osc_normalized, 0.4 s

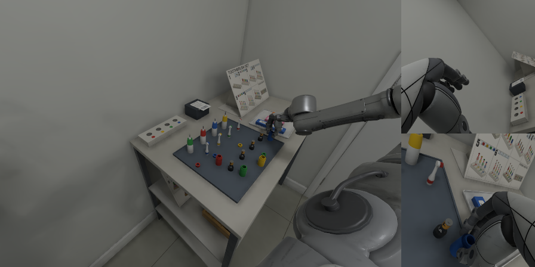R 483 -691 61, 0 0 -100, 89 -45 0, 20, tips 16 33 134, 26 68 135, 7 71 135, -11 43 70. L 561 224 369, 42 -51 -75, -44 61 -66, 104, tips 9 10 133, 25 -112 135, 6 -113 135, -11 -113 131. Base. Head -32 37. Camera 128 -48 549, 67 -42 -61, -53 -85 0

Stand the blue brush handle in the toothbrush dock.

[0.119, 0.102, 0.290, 0.002, -0.004, 0.034, 0.91, 0.000, -0.012, 0.006, 0.000, 0.000, 0.000, 0.000, -0.006, 0.001, 0.000, 0.000, -0.016, -0.003, 0.001, 0.001, 0.000, 0.000, 0.000, -1.00, 0.000, 0.000, 0.000, 0.000, 0.000, 0.000, 0.000, 0.000, 0.000, 0.000, 0.000, 0.000, 0.000, 0.000, 0.000, 0.000, 0.000]
